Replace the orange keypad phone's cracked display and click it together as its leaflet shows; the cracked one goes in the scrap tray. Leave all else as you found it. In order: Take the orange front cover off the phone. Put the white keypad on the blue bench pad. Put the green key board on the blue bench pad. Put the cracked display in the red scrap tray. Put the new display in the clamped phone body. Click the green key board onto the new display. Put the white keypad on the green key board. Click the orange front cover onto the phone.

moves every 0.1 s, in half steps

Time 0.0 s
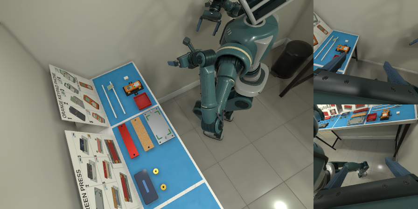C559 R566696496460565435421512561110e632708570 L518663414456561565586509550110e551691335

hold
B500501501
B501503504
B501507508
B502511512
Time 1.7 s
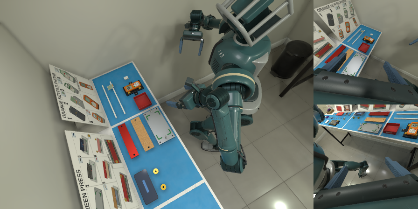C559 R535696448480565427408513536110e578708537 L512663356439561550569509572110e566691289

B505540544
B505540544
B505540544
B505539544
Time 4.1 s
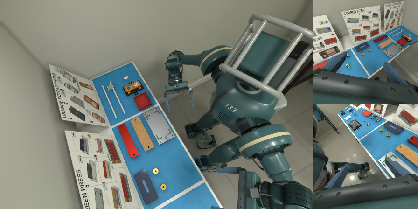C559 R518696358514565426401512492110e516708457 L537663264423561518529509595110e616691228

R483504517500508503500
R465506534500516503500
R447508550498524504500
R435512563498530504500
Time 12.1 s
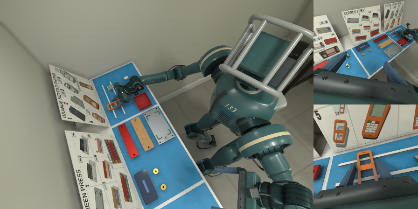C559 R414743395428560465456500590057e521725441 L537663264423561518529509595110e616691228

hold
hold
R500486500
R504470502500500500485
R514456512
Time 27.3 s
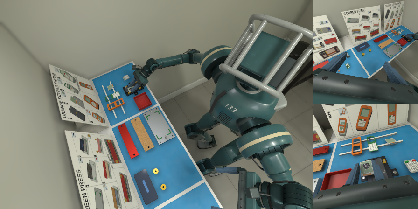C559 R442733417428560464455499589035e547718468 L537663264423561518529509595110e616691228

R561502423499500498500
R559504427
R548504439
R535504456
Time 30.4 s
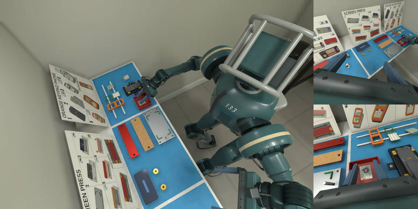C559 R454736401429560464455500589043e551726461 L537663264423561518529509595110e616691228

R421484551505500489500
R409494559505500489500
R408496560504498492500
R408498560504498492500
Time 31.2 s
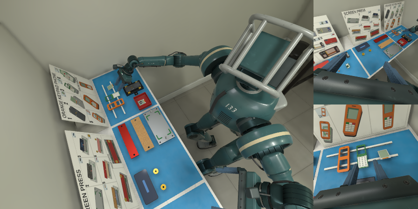C559 R415734424439573467453500588043e520712457 L537663264423561518529509595110e616691228

R418506553504500492500
R439512538504500495500
R461520525
R481520511
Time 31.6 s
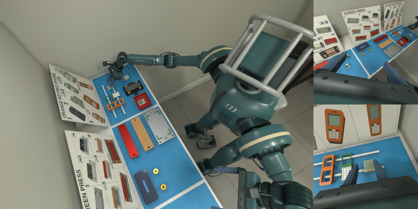C559 R401736433443576469452500588043e507703449 L537663264423561518529509595110e616691228

R492514503
R498510501
hold
hold
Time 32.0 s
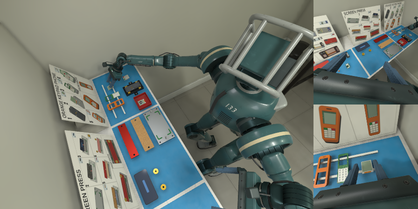C559 R400738433443576469452500588043e507703448 L537663264423561518529509595110e616691228

hold
hold
R496514498500500497500
R494526495
R494526495
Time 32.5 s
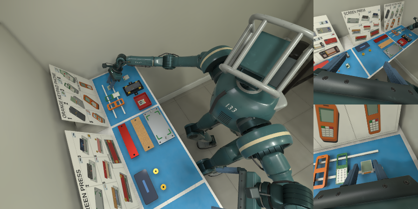C559 R400741433444577469452500588043e506703446 L537663264423561518529509595110e616691228

R496518498
R497510500
R497506500502500499500
hold
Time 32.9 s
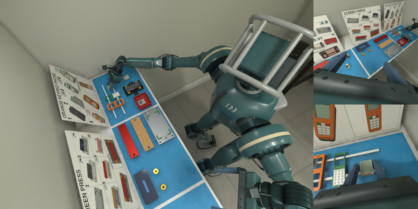C559 R399744432444577470452500588043e505703445 L537663264423561518529509595110e616691228

hold
hold
R500500500500500500487
hold
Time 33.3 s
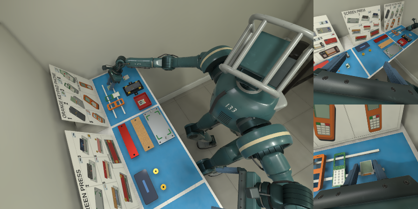C559 R399744432444577470452500588037e505703445 L537663264423561518529509595110e616691228

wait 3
R500500500500500500494
hold
hold
R502484499
R506466498
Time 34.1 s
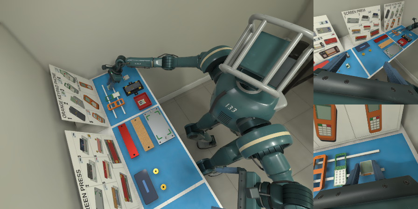C559 R399742432444577470452500588035e505703445 L537663264423561518529509595110e616691228

R522452497498500504500e523514525
R544452493496500508500e546530541
R568468489493500515500
R589484484489500520500
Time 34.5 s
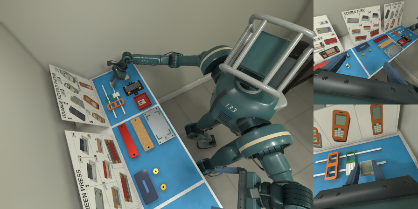C559 R410734431438571468453499588035e514708454 L537663264423561518529509595110e616690228

R601496477488500521500
R603498476488500521500e620538555
R591506480489500520500e607534537
R573514485492500516500
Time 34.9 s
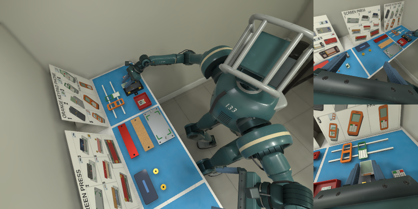C559 R431734427428559464455499589035e539717466 L537663264423561518529508595110e616691228

R545520490494500509500
R521520495
R507516500
R503512500
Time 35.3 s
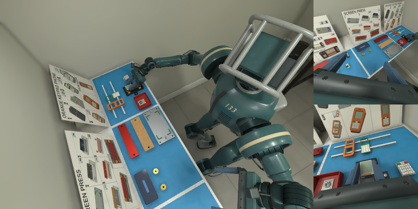C559 R435737427426556463455500589035e547720467 L537663264423561518529509595110e616691228

R500508500
hold
R500502500
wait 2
R500502500
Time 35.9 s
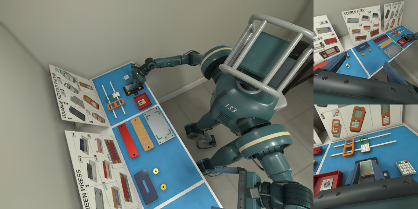C559 R436738426426556463455500589035e547720466 L537663264423561518529509595110e616691228

R499504498
R499504498
R500504500
R500504500
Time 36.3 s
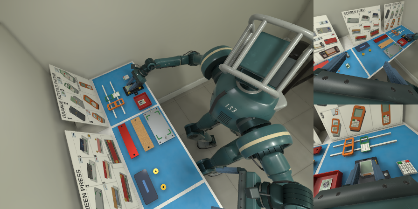C559 R435739426426556463455500589035e547720466 L537663264423561518529509595110e616691228

R500506500
R500506500
R500504500500498500500
R500504500
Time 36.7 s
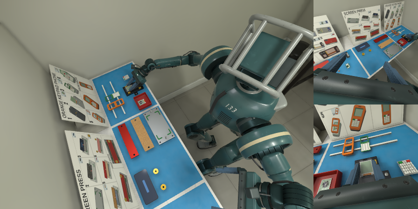C559 R435740426426556462454500589035e547721466 L537663264423561518529509595110e616691228

R501502502500500500500
hold
hold
R500502500500500500510
R500502500500500500508
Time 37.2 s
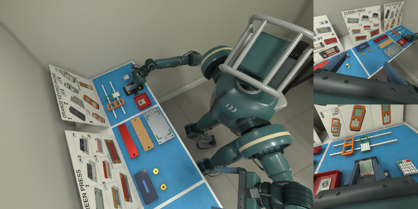C559 R435740426426555462454500589044e547721466 L537663264423561518529509595110e616691228

hold
hold
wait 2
R500486500
R496470498502500499507
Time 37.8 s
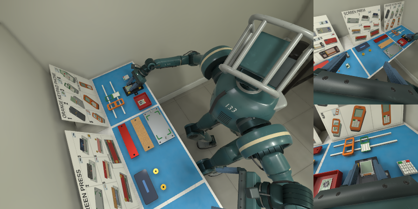C559 R435738426426556462454500589043e547720466 L537663264423561518529509595110e616691228

R474466487
R447478476
R424488468499502498500
R413496461
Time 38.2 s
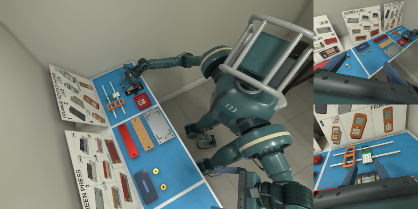C559 R423734420427556462455500589050e536719462 L537663264423561518529509595110e616691228

R413502461502502499500
R421508465502502499500
R445512475
R468518486500502500500
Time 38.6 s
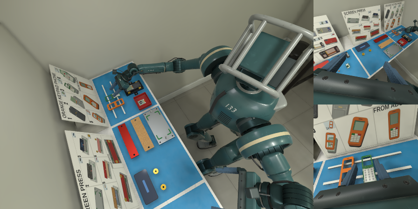C559 R409736413427557463455500589050e521718451 L537663264423561518529509595110e616691228

R487516495
R496512498
R500506500
R500504500
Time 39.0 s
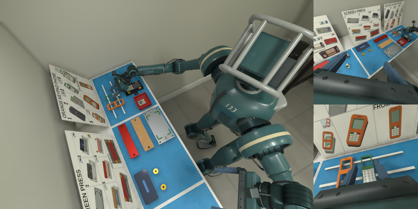C559 R408738413427557464455500590050e520719449 L537663264423561518529509595110e616691228

hold
hold
hold
R496514501
R492526499
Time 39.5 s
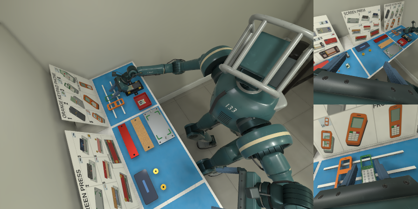C559 R407740413427557464456500590050e520719449 L537663264423561518529509595110e616691228

R492526496
R495516496
R496510498
R497506500
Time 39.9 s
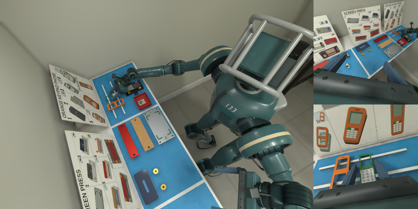C559 R406743412427557463455500590050e519720447 L537663264423561518529509595110e616691228

hold
hold
R500500500500500500478
hold
hold
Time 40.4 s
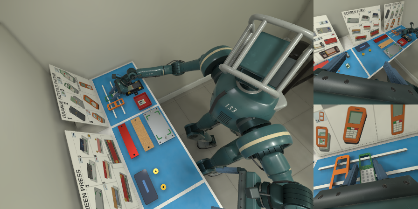C559 R406744412427557463455500590041e519720447 L537663264423561518529509595110e616691228

hold
hold
hold
R501482502
R507464503e501496504
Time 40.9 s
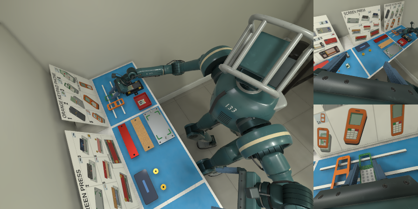C559 R406741412426557464456500590040e519720447 L537663264423561518529509595110e616691228

R521452509
R542454517
R566468531
R588486541500498500500
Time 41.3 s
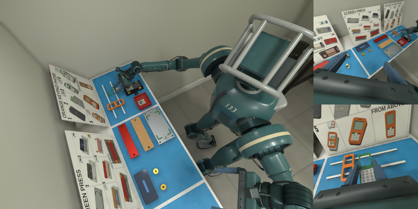C559 R417733418426557464456500590040e525719454 L537663264423561518530509595110e616691228

R599496543
R599500543e594492561
R585508538500498500500e584492546
R568514530e571494531
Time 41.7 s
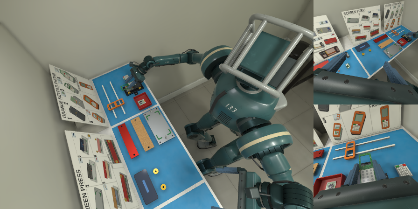C559 R436734427426557463455500589040e545718467 L537663264423561518530508595110e616691228

R543518519
R520520511
R508516504
R501510502
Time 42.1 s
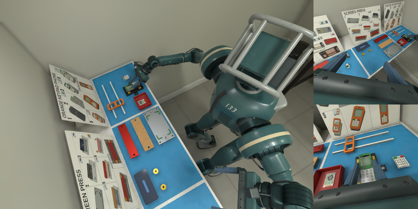C559 R441737429426557463455500589040e552718469 L537663264423561518529509595110e616691228

R500506500
R500504500
hold
R500502500
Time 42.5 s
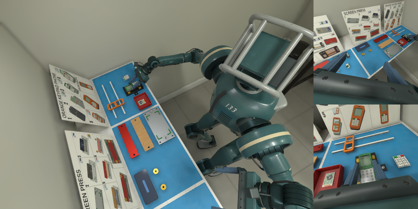C559 R441737429426557463455500589040e552718469 L537663264423561518529509595110e616691228

hold
hold
hold
R500502500500498500500
R500506500
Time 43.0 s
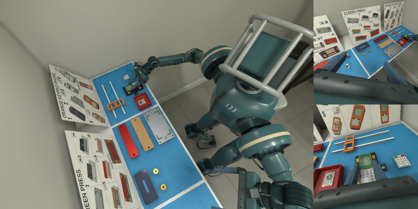C559 R441738429427557463455500589040e552718469 L537663264423561518529509595110e616691228

R500508500
R500508500
R500506500
R501506502
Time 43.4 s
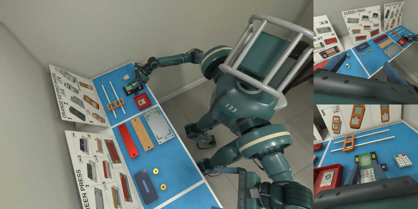C559 R441739429427557463454500589040e552719469 L537663264423561518529509595110e616691228

hold
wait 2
R501508502
R504514502
R505518504
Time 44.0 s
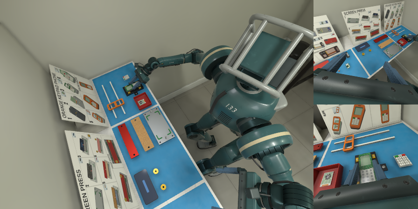C559 R441739429426556462454500589040e552719469 L538663264423561518529509595110e616691228

R505522504
R505526504
R506528505
hold
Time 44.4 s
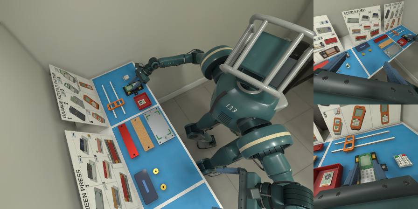C559 R441739429425554462454499589040e553719468 L538663264423561518529508595110e616691228

hold
R505520504
R504512502
R501506502
R501500502
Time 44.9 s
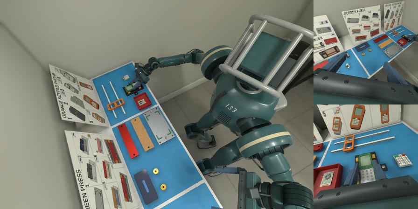C559 R441739429426556462454500589040e553719469 L537663264423561518529509595110e616691228

R501498502
hold
hold
R502508503
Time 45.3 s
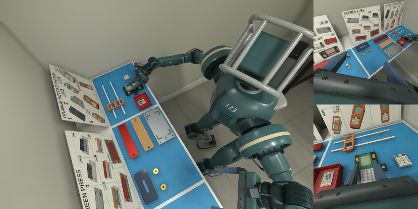C559 R441739429427557462454500589040e552719469 L537663264423561518529509595110e616691228

R504516502
R505520504500500497500
R505526504
R506530505
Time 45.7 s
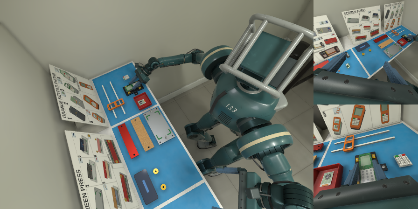C559 R441739429426555462454500589040e553719469 L538663264423561518529509595110e616691228

R508532504
R508534504
R506532505
R505522504
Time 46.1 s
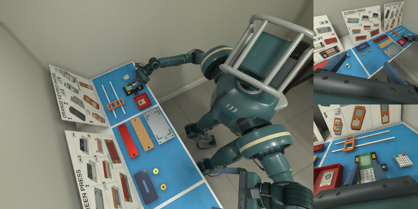C559 R441740429425554461454500589040e553719468 L538663264423561518529508595110e616691228

R502512503
R501504502
R501496502
hold
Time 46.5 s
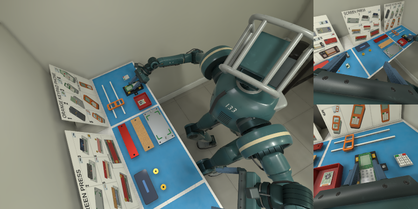C559 R441740429427557462454500589040e552719469 L537663264423561518529509595110e616691228

hold
R501494502
hold
hold
R500500500
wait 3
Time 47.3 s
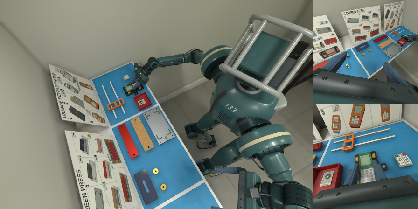C559 R441740429427557462454500589040e552718469 L537663264423561518529509595110e616690228

R500500500500500500510
R500500500500500500509
hold
hold
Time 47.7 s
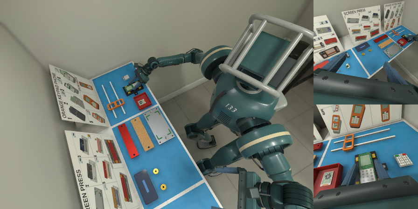C559 R441740429427557462454500589049e552718469 L537663264423561518529509595110e616691228

R500494500
R501478502
R495468511500500500493
R485472530
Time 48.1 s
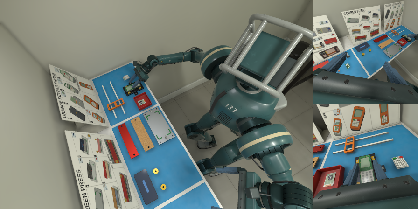C559 R440735430427557462454500589042e551717470 L537663264423561518529509595110e616691228

R470482555502500499500
R460490575
R457496582500500497500
R461502574502500496500
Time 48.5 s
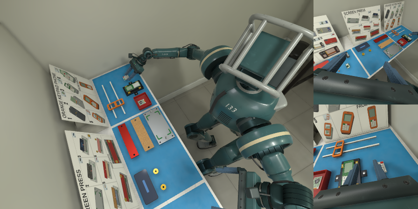C559 R432734446429559462454501589042e546712472 L537663264423561518529509595110e616691228

R468508559
R479512539
R491514521
R496512508
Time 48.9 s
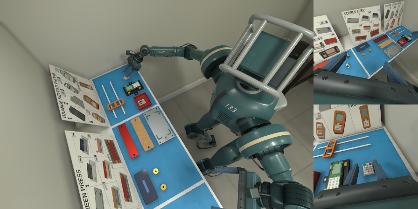C559 R428736453429560463454500589042e541710472 L537663264423561518529509595110e616691228

R500508503
R500504500
hold
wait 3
R496514498
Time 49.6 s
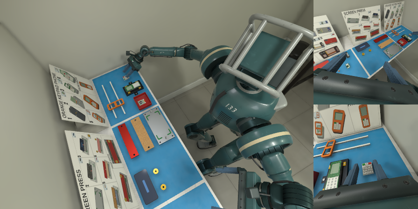C559 R428737453429560463454500589042e541711471 L537663264423561518529509595110e616691228

R493526497
R492526499
R494516499
R497510500
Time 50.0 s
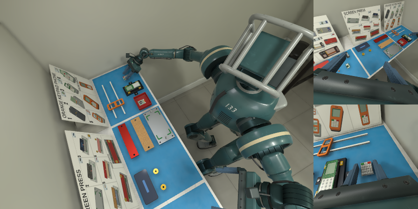C559 R426742453429560463454500589042e540713469 L537663264423561518529509595110e616691228

R499506498
hold
hold
R500500500500500500483
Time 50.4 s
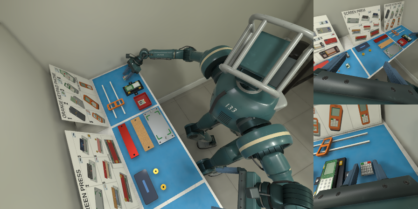C559 R426743452429560463454500589042e540713469 L537663264423561518529509595110e616691228

hold
hold
hold
hold
R500500500500500500493
R500500500500500500504
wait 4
R502484499
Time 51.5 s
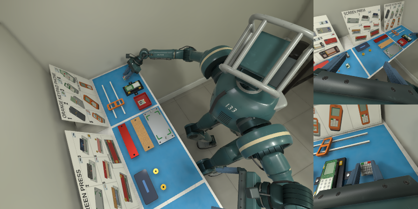C559 R426743452429560463454500589031e540713469 L537663264423561518529509595110e616691228

R504466495
R519456482e516490513
R537458462e532494517
R558474440e550498519
